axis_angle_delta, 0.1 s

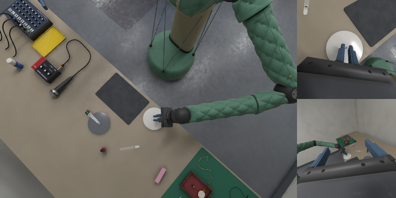R 675 -128 538, 23 97 -7, 97 -23 -3, 110. L 679 409 49, 44 -42 -79, -68 -73 1, 12. Camera 773 435 1071, -14 -13 -98, -72 69 1

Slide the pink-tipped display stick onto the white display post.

right position: 0.0 0.0 0.0; rotation: 0.57 -0.70 -0.43 0.1
left position: 0.1 -0.1 0.0; rotation: -0.26 -0.08 -0.96 0.1; gripper: 0.0
